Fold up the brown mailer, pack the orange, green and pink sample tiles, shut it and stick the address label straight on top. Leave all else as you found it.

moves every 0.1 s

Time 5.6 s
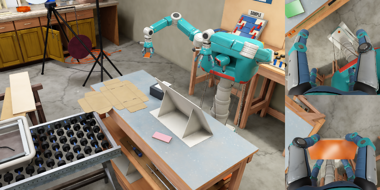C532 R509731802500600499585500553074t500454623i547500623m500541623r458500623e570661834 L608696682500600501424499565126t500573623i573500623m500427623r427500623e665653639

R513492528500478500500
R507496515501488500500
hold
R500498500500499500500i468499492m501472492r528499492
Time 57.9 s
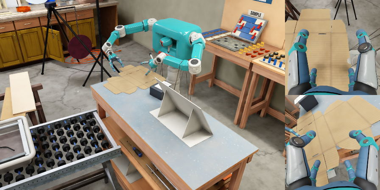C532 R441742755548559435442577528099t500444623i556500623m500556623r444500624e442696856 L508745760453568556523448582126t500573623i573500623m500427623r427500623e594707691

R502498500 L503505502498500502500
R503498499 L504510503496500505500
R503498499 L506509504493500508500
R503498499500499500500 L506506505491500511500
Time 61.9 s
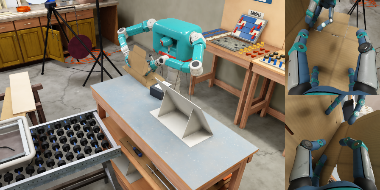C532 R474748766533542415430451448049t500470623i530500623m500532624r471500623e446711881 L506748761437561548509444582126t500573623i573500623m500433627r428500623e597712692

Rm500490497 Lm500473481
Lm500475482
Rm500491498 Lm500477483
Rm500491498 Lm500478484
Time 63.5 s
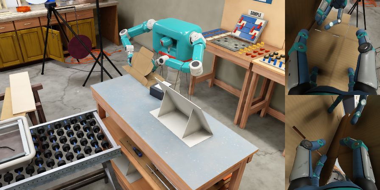C532 R476749772520542411423452459045t500470623i530500623m500529623r471500623e451718890 L506748761437561548509444582126t500573623i573500623m500433625r429500624e597712692

Rm500496499 Lr497500498
Lm500470483
R498501498 L499517497m500469482r496500498 B498499500
R496501496m500496499 L496517495m500468481 B495499500
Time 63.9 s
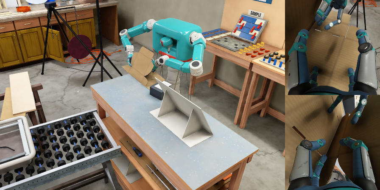C532 R476749772520542412422452459045t500470623i530500623m500529623r471500623e451718890 L506748761437561548508444582126t500573623i573500623m500434626r429500623e597712692

R493500494 L494517493m500467480 B492499500
R492500493m500497499 L493517491m500466479 B490499499
R491499492 L492517490m500465478r496500499 B488499498
R490500491 L491517490m500464477 B487499497
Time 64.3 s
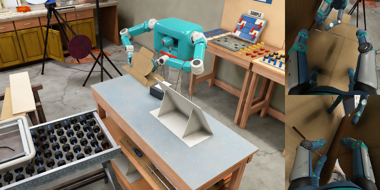C532 R476749772521542412423452459046t500470623i530500623m500529623r471500623e452715889 L506748760437560548508443582126t500573623i573500623m500434626r428500623e599711695

R490500492 L491518490m500463475r495500498 B487499496
R491500493m500497500 L493518491m500463475 B489499496
R494500494 L495518493m500463474 B492499496
R496500496 L497518494m500463474 B495499496
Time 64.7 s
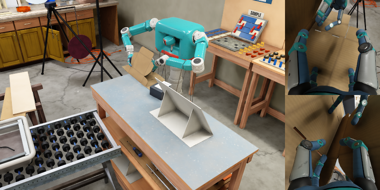C532 R476749773521542412423452459047t500470623i530500623m500531623r471500623e454713889 L505747761436560548509444582126t500573623i573500623m500431625r427500623e601709698

R498500498 Lm500463473
Rm500495499 Lm500463473
R499500498 L503519498r497500499
R500500498m500494498 L504520498
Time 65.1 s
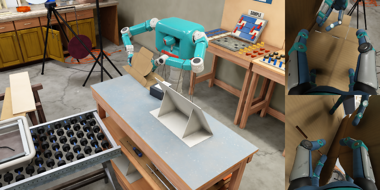C532 R476749773520542411422452459048t500470623i530500623m500531624r471500623e454712890 L505747761437561548510445583126t500573623i573500623m500423622r426500623e600709698

R500500497 L504520497
Lm500472477r498500499
L504520496505498495500
Lm500473478
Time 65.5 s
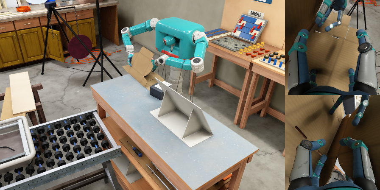C532 R476749773520542411422452460046t500470623i530500623m500530623r471500623e454713890 L505747761437560548510445583126t500573623i573500623m500423622r426500623e600709698

Rm500495499 Lm500473479r498500500
Lm500474479
R498497496501502495500t500493500i507500500m500503499r492500500 L499500498500500500500t500492500i492500500m500501497r508500501 B500500500
R495492492503506484500t500484500i515500500m500513500r484500500 Lt500488500i488500500m500513501r513500500
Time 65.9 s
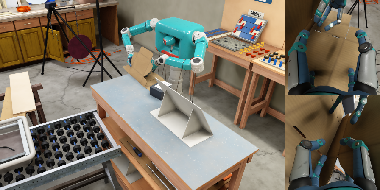C532 R475749772520542412419457461050t500467624i533500624m500530623r468500623e454713889 L505747761437562547511447584126t500569624i569500624m500419618r430500624e600708698

R492489492504507476500i515500500m500518500r484500500 Lt500489500i488500500m500520504
R489489497504506476500m500515501e495487496 Lt500491500i489500500m500521504r509500499
R487490501503505479500m500509500r493500500e501500502 Lt500494500i489500500m500516502r510500500
R483490505503504478500m500504500e506512507 Lt500495500i489500500m500514501r511500500
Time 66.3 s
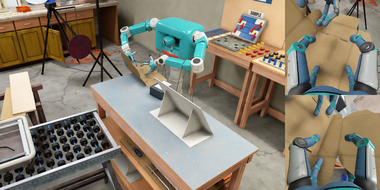C532 R470745770526539412406490468079t500455623i545500624m500547623r454500623e453710888 L504747761437561548510445583101t500557624i555500624m500443623r444500624e600709698

R475487511504504475500t500499500m500501500r499500500 Lt500496500i489500500m500513501r511500500
R471485519505504474500m500499500 L501499501t500495500i489500500m500512500r511500500
R473485527505504478500m500499500 Lt500494500i489500500m500511500r511500500
R481488527506505484500 L501497501t500492500i488500500m500511500r511500500
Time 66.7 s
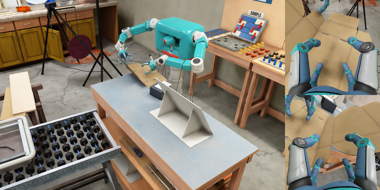C532 R458739779533535412406525475079t500454623i546500623m500547623r454500623e456713895 L504747761437560548510445583081t500551624i542500624m500457623r456500624e600709698

R498496520509508491500 L501494501t500491500i488500500m500512500r512500500
R511502513512510497500 L501492500t500491500i489500500m500512500r512500500
R516504510513511500500 L501491500t500491500i494500500m500506500r506500500
R515504510513511500500 L500491500t500488500i496500500m500505500r506500500
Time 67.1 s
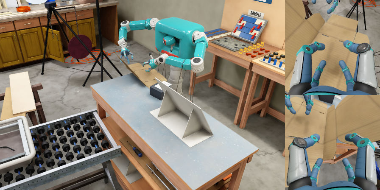C532 R461740785522549415405532494079t500454623i546500623m500547623r454500623e453698900 L504744761437560548510445583059t500540624i531500624m500468624r467500624e600708698

R513503510511509500500 L500490500m500502499r502500499
R513502509510508499500e497478497 L500489500t500491497i485500495m500516495r516500495
R513503508510509499500e500499500 L501488501t500496500i499500500m500501500r501500500
R511503507510509500500e501510501 L501488501t500491498i489500496m500511497r512500497
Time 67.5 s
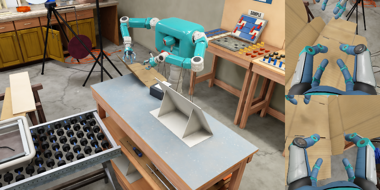C532 R467742789512561422406532511079t500454623i546500623m500547623r454500623e452688899 L504740761437560548510445583042t500530622i524500622m500475622r475500622e599706697

R510501507509509500500 L500488500t500499501i506500502m500494502r494500502
R518504508513513500500 L496492497498503498500
R528505510518520500500 L489495491494507495500
R537503507520526501500e491515452 L484500487492510492500
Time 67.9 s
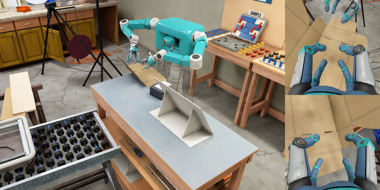C532 R476744793495577436412527539079t500454623i546500623m500547623r454500623e451694895 L501737758443566549513449585045t500529623i528500623m500471623r471500623e596701697

R543500501519530503500e490508422 L483505486491512491500i502500500
R546499493516531505500e499503397 L483508486491512492500
R548498487512530507500e515495384 L484509486491511492500
R550501483510527508500e530487386 L484509487491511492500
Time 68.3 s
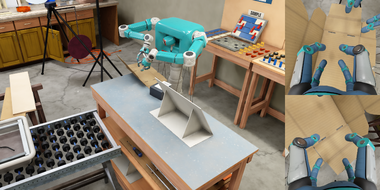C532 R495744789466586462436508576079t500454623i546500623m500547623r454500623e451695855 L494741752461579548522457588046t500529623i530500623m500471623r470500623e584696700

R550510478507521507500e543481400 L483509486491511492500
R546517476505514504500e547479422 L483512487491510493500
R533519481502507502500e537491452 L484517490494507495500
R521515488e522502476 L488517493496504497500
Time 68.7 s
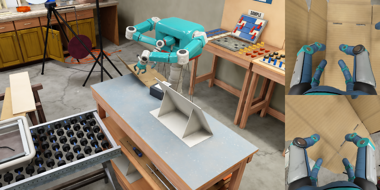C532 R511752780455585474450500587079t500454623i546500623m500547623r454500623e469688821 L488748747475586544530463588046t500529623i530500623m500471623r470500623e572696707

R510507494500500499500 L494510497
R503500498
hold
hold
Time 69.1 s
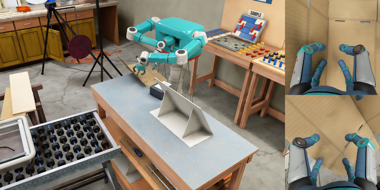C532 R512753779456586474450500586079t500454623i546500623m500547623r454500623e471689819 L487750746475587543530465588046t500529623i530500623m500471623r470500623e570697709

L512507505500502500500
L522515510500504500500
L518518508
L507515504500502501500
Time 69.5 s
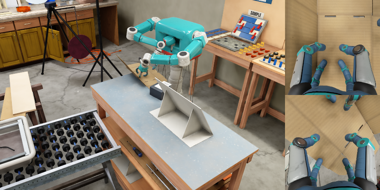C532 R513753779456586474450500586079t500454623i546500623m500547623r454500623e471689819 L493755748476587544534465587044t500529623i530500623m500472622r472500622e574699707

L502512502
Lm500497501
Lm500496502r495500502
Lm500495503r494500503
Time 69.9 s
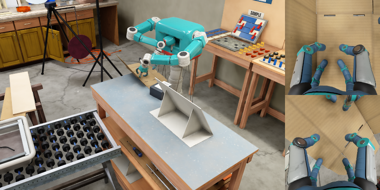C532 R513753779456586474450500586079t500454623i546500623m500547623r454500623e471689819 L493755748476587544535466587042t500529623i530500623m500474621r474500621e574700707

L501509501501499499500m500494503r493500503
R499499500500499500500 L500509500501498499500m500493504r492500504
R498499501500497500500 L499509497501496499500m500492504r491500504
R497499501500494500500 L497509493500493499500m500491504r490500504
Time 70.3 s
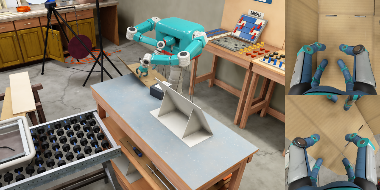C532 R512753780457586472447500585079t500454623i546500623m500547623r454500623e471689819 L492755748475587543531465588041t500529623i530500623m500475622r474500621e574700707

R496499501500493500500 L495510490500491499500m500490504r490500504
R495499501500493500500 L495510488500490500500m500488504r489500504
R496499501500493500500 L495510488500490500500m500486504r487500505
R497498501500494500500 L496510490500492499500m500485504r486500505
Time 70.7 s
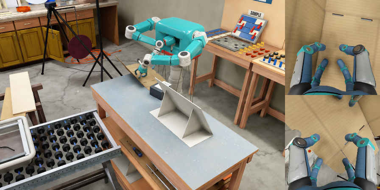C532 R511752780460586468438500579079t500454623i546500623m500547623r454500623e468687822 L490755744469586539519465592040t500529623i530500623m500476622r475500622e575699706

R497499501500496500500 L498510492500494499500m500484504r485500505
L499510495m500483503r484500504
R499499499500499500500 Lm500482503r483500504
Lm500481503r482500504
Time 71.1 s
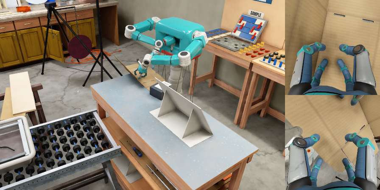C532 R510752780460586467436500577079t500454623i546500623m500547623r454500623e467686823 L489755743468587538515465592041t500529623i530500623m500475622r475500622e575699706

Lm500480503r481500504
Lm500479503r480500504
Lm500479503
R499500499 Lm500478503r479500504
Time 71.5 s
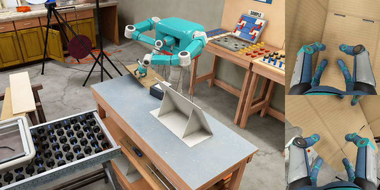C532 R510752780460586466436500577079t500454623i546500623m500547623r454500623e467686823 L489755743468586538515465592043t500529623i530500623m500474622r474500622e575699706

R498500498 Lm500478503r478500504
Lm500477503
R499500499 Lr477500504
Lm500477503r476500503
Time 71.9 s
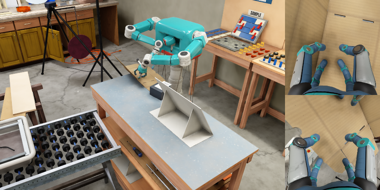C532 R510753780460586467436500577079t500454623i546500623m500547623r454500623e467686823 L489755743467586538515465592044t500529623i530500623m500472622r473500623e575699706

Lm500477503
R502499499501502500500 Lm500477503r475500503
R507500497501507500500 L502513497m500476503r475500503
R512501495500511500500 L502514497r475500503
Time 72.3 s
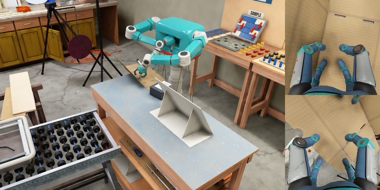C532 R512753779458586470441500581079t500454623i546500623m500547623r454500623e468687822 L488755743467586538515465592045t500529623i530500623m500471622r473500623e575699706

R514502494500513500500 L503515498m500476503r474500503
R510505493500512500500e516500484 L502516498
R503511491500507500500e512494488 L502517497r473500503
R495513488500503500500 Lm500475503
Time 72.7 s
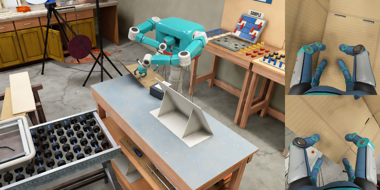C532 R515756776454586476453500588079t500454623i546500623m500547623r454500623e475688815 L488755743467586538515465592045t500529623i530500623m500471622r473500623e575699706

R486508487 Lr472500503
R483502489
Lm500474503r471500502
R497500498
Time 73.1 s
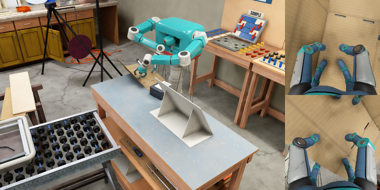C532 R511758773454586476453500588079t500454623i546500623m500547623r454500623e474688816 L488755743467586538515465592045t500529623i530500623m500471622r472500622e575699706

Lr470500502
Lm500473503
R499497499t500507500i493500500m500493500r507500500 Lr469500502
R500490500t500512500i488500500m500488500r512500500
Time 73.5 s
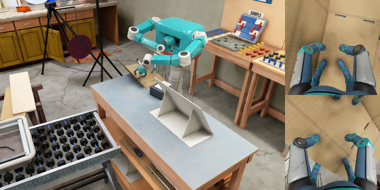C532 R511757773454586476453500588074t500457624i543500624m500544623r455500623e474688816 L488755743467586538515465592045t500529623i530500623m500471622r472500622e575699706

R501485500t500512500m500488500r508500500 Lm500472503r468500502
R499483498500500499500t500511500i489500500m500488500r498500500
R496484497t500502499i495500499m500496499r506500499 Lr467500502
R494485496t500508496i486500495m500487495r520500495
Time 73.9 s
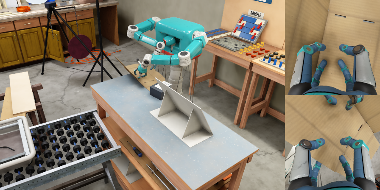C532 R510751773455586476453501588052t500468623i532500623m500532623r455500624e473684817 L488755743467586538515465592045t500529623i530500623m500471622r472500622e575699706

R493486495t500514493i477500489m500478490r534500489 Lr466500502
R491488495501500499500t500517493i475500488m500475489r537500487 L503517498
R489489494t500514494i481500491m500480491r532500487
R488490493t500491505i515500508m500514507r498500503 Lm500472503
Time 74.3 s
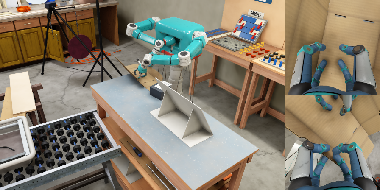C532 R507746771455586476453500588011t500485616i508500612m500509613r482500617e471681819 L488755742467586538515465593045t500529623i530500623m500471622r472500622e575699706

R488492493r489500506
R487494492500500499500r485500506 Lr465500501
R485497492501500498500r492500503
R483500491502500498500t500498501 L503517498501500498500
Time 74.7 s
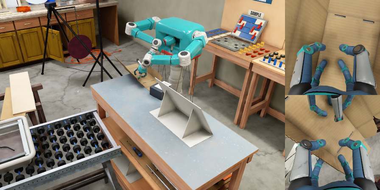C532 R502744769457587477453500588045t500471623i529500623m500529623r460500625e468679821 L488755742466586538515465593045t500529623i530500623m500471623r472500622e575699706

R482502490502500497500r504500500 Lr465500501
R482504490502500496500r509500500 L504518499r465500501
R483505491502500497500r512500499
R487506493501501498500r514500499
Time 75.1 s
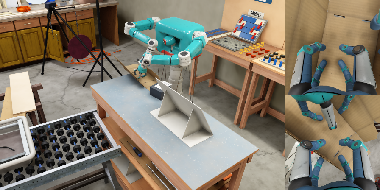C532 R496745766462590479453500588046t500470623i529500623m500529623r461500625e466679824 L488754742466586538515465593046t500529623i530500623m500471623r471500623e575699706

R491505495501501499500r514500498
Rr514500497
R498499499r514500497
R504489502498500503500r515500496
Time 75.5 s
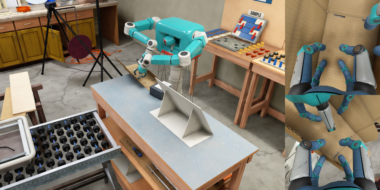C532 R496745765462590480453500588046t500470623i529500623m500529623r467500624e465680825 L488754742466586538515465593046t500529623i530500623m500471623r471500623e575699706

R510480505497500505500r515500496
R517475508497500505500 Lm500472503
R516478515498496503500
R506489526500485497500r498500501
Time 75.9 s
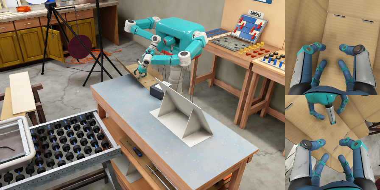C532 R502735771459588474448501586046t500470623i529500623m500529623r479500621e467674824 L488754742466586538515465593046t500529623i530500623m500470623r471500623e575699706

R496499535502475492500r493500502
R492504538503472489500r491500502
R493503536503472489500 L504518499
R494503536503472489500e477500562
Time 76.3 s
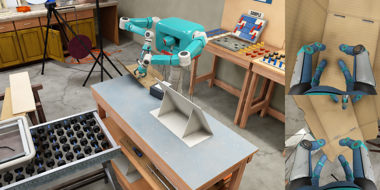C532 R500737787486593466419509558046t500470623i529500623m500530623r471500623e453674846 L488754742466586538515465593046t500529623i530500623m500470623r471500623e575699706

R494506536503472489500e482500564
R495513535502472490500e489505559
R498520528502477492500
R501522514501487495500 Lr466500501
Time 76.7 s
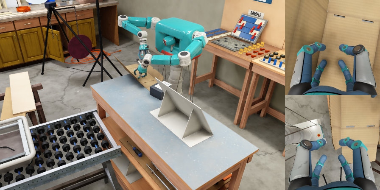C532 R500743801511594468406520527046t500470623i529500623m500530623r470500623e448676870 L488754742466586538515465593046t500529623i530500623m500470623r470500623e575699706

R503521503 Lm500471502
R502512499
hold
Lr467500501
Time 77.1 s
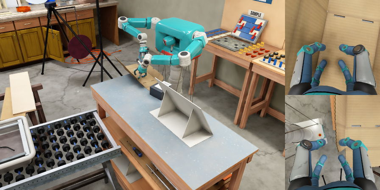C532 R501748801512594468405521525046t500470623i529500623m500530623r470500623e448680870 L488754742466586538515465593046t500529623i530500623m500470623r470500623e575699706

R499499499
R497502498501500501500
R493509496
R490515493501499502500
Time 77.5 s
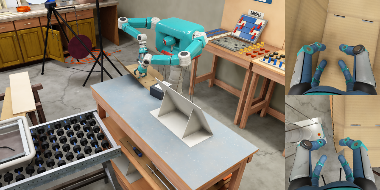C532 R499750800511594469405519525046t500470623i529500623m500530623r470500623e448681870 L488754742466586538515465593046t500529623i530500623m500470623r470500623e575699706

R488517493501499503500
R486511493
R482498492
R479487488
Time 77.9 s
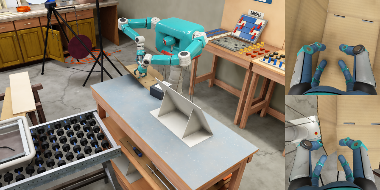C532 R492753797509595469405517525047t500470623i529500623m500530623r470500623e448683870 L488754742466586538515465593046t500529623i530500623m500470623r470500623e575699706

R482482482e501484495 Lr468500502
R489484476
R497487471
R504492470
